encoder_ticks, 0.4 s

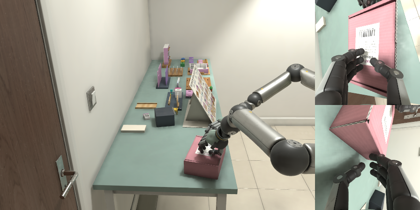R joints 104 48 -122 103 -5 -3 96, 690 -86 47, 59 65 -47, 32 35 88, 10, tips 0 -15 145, 23 13 147, 0 13 147, -23 13 147. L joints 107 42 -99 102 -55 -1 146, 656 100 93, 46 -39 -80, -86 1 -51, 15, tips 0 15 144, 23 -16 147, 0 -17 147, -23 -17 147. Torso joints 545. Base. Camera 383 1215 814, 38 -83 -40, -92 -40 -5
3231,2590,655,3217,1991,2016,3145,10,0,-15,145,23,13,147,0,13,147,-23,13,147,3266,2524,922,3205,1420,2038,3704,15,0,15,144,23,-16,147,0,-17,147,-23,-17,147,545,0,0,2048

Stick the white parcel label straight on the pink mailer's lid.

3231,2590,655,3217,1991,2017,3146,10,0,-15,145,23,13,147,0,13,147,-23,13,147,3265,2447,918,3175,1423,2021,3748,18,0,20,145,23,-16,147,0,-17,146,-23,-17,147,544,0,0,2048
